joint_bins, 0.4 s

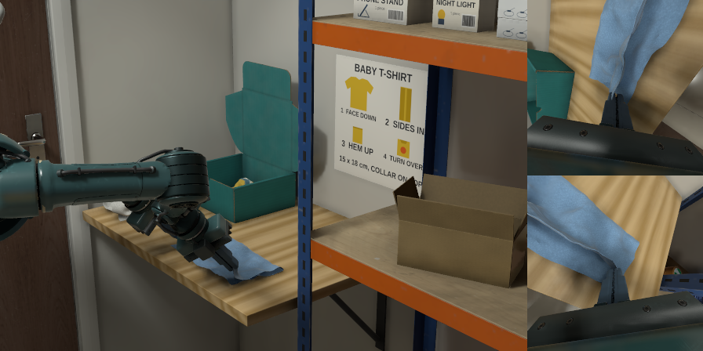R joints 88 22 -118 90 -138 60 -135, 591 -104 40, 64 -8 -77, 55 -65 52, 2. L joints 50 28 -64 92 21 -73 -24, 592 128 39, 65 2 -76, -76 -12 -65, 2. Torso joints 386. Base. Camera -292 -1390 754, 57 76 -31, 80 -61 -1

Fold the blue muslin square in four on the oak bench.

125 128 127 130 122 129 134 0 126 128 128 126 129 130 128 0 128 128 128 128
